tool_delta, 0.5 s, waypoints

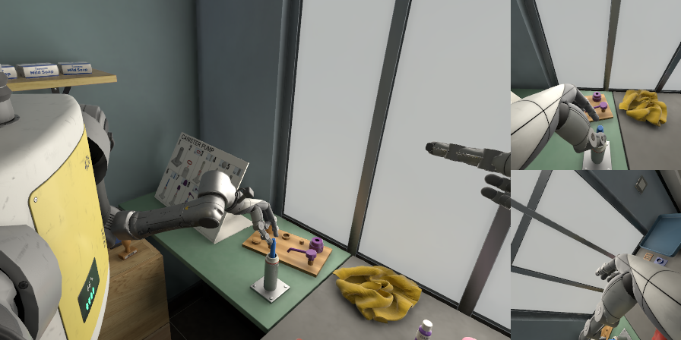R 281 146 377, -29 9 95, 89 41 23, 104, tips 9 -10 133, 25 112 135, 7 113 135, -11 113 131. L 70 553 764, 48 83 -29, -45 -5 -89, 14, tips 15 -30 134, 17 -72 135, 7 -47 80, -10 -44 71. Base. Camera 1598, 2 41 91, 100 -4 0

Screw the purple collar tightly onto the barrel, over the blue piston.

R500501500500500500500i500500500r500500500 L525479476500500500501t500500499i500500500m500500500r500500499 B500500500
